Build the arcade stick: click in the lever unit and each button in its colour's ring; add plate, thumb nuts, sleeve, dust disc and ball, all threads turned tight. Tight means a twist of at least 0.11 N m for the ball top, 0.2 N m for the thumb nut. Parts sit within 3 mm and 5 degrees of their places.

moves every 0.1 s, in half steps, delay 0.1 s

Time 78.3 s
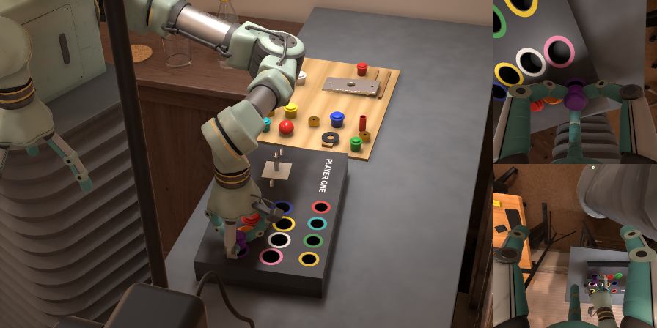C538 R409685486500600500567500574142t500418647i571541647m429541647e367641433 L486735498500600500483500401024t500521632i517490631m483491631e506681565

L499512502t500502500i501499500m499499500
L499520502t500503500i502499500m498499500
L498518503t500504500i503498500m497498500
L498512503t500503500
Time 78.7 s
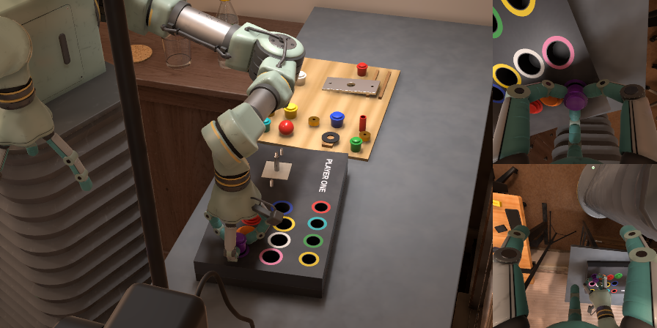C538 R409685486500600500567500574142t500418647i571541647m429541647e367641433 L486737498500600500483500401028t500523632i518489632m482489632e506682565

Li503498500m497498500
L500500503
L500498503i502499500m498499500
hold
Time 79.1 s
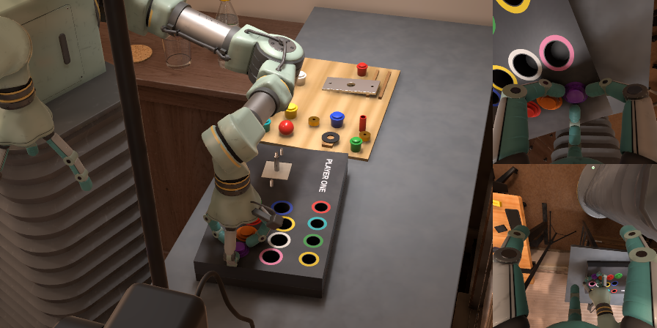C538 R409685486500600500567500574142t500418647i571541647m429541647e367641433 L486739498500600500483500401034t500526632i522487632m479487632e505683565

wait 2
L499484502t500494500i496502500m504502500
L500474500
L500474500i496502500m504502500
Lt500497500i496503500m504502500
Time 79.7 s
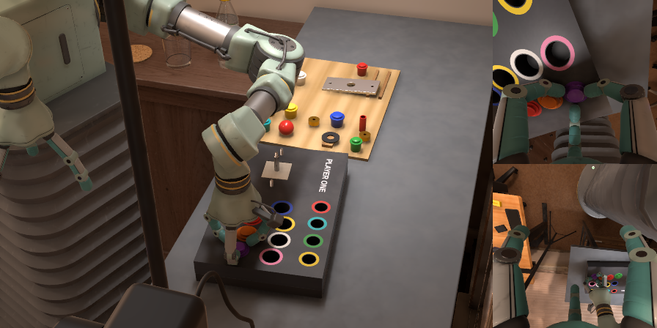C538 R409685486500600500567500574142t500418647i571541647m429541647e367641433 L486738498500600500483500401030t500522632i520488632m480488632e506682565

Li496503500m504502500
Lt500498500i496503500m504503500
Lt500497500i496502500m504503500
Lt500496500i496502500m504503500
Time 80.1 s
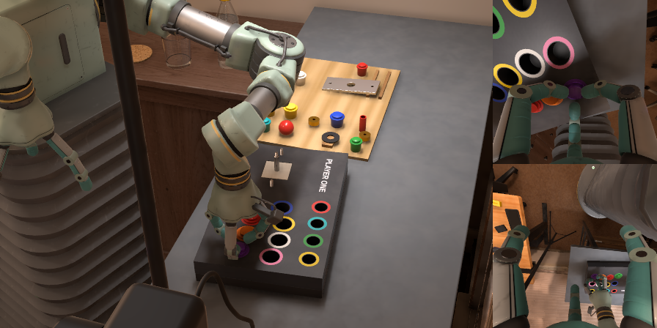C538 R409685486500600500567500574142t500418647i571541647m429541647e367641433 L486736497500600500483500401021t500519632i516491632m484490632e506681565

Lt500496500i496502500m504502500
Lt500496500i496502500m504502500
L499498504t500496500i496502500m504502500
L499502504t500496500i496502500m504502500
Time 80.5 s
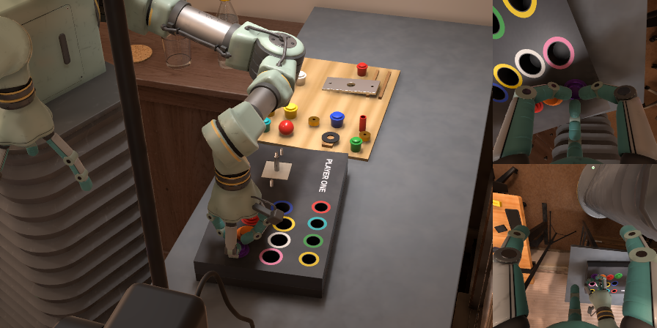C538 R409685486500600500567500574142t500418647i571541647m429541647e367641433 L486736497500600500483500401011t500515632i511493632m489493632e506681565

L499510504t500496500i496503500m504502500
L499520502t500496500i496503500m504503500
L499528502t500496500i496503500m504503500
L499536502t500496500i496502500
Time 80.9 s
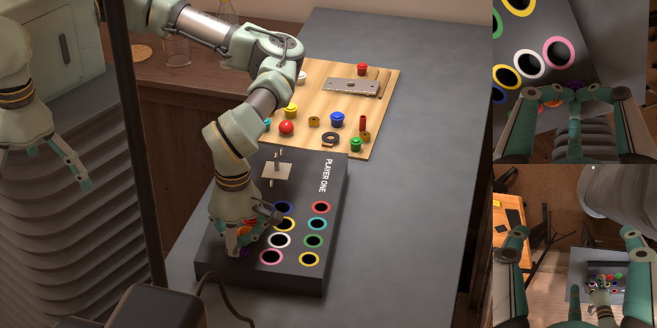C538 R409685486500600500567500574142t500418647i571541647m429541647e367641433 L486737498500600500483500401001t500510632i507496632m493496632e506682566

L498538503t500496501
hold
Lt500497498i495504497m505503497
L499536504t500489491i484511486m516510486
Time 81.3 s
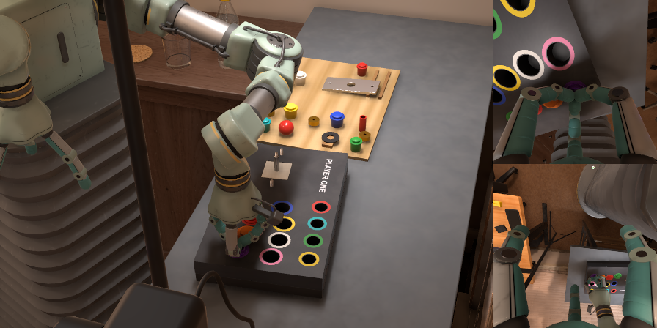C538 R409685486500600500567500574142t500418647i571541647m429541647e367641433 L486737497501600498483499401000t500507632i507495632m493495632e505682565

Lt500482484i476515474m524515474
Lt500481484i475516472m526516472
L499518504t500485488i478514478m522513478
L499496504t500500497i493505492m507505492
L500476507t500518504i514493502m487493502
